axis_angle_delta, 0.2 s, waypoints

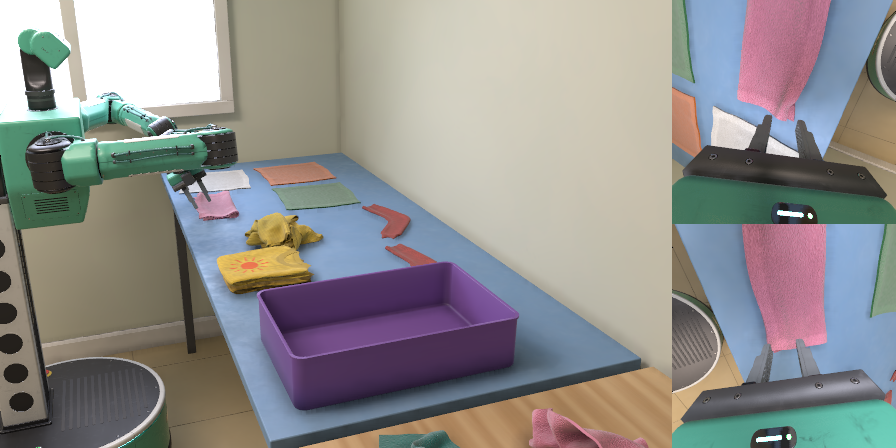R 468 73 57, 40 0 -91, 91 -1 40, 35. L 468 276 58, 40 0 -92, -92 -1 -40, 35. Base. Camera 187 -2062 740, 30 89 -34, 94 -33 -2

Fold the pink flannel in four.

right position: -0.8 0.0 1.6; rotation: -0.02 1.00 0.00 4.6
left position: -0.8 0.0 1.5; rotation: 0.09 1.00 0.00 4.5
base: 0.0 0.0 0.0
